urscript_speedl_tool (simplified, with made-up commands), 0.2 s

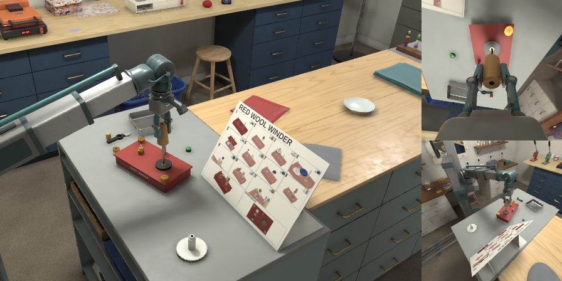R -132 794 1224, 0 100 0, -62 0 -78, 33. Base. Camera 986, 2 56 83, 100 -4 0

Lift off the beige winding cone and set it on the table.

speedl(in_tool([0.000, 0.001, -0.004, 0.00, 0.00, 0.00]), a=5)
rq_move(197)
set_base([0.000, 0.000, 0.00])
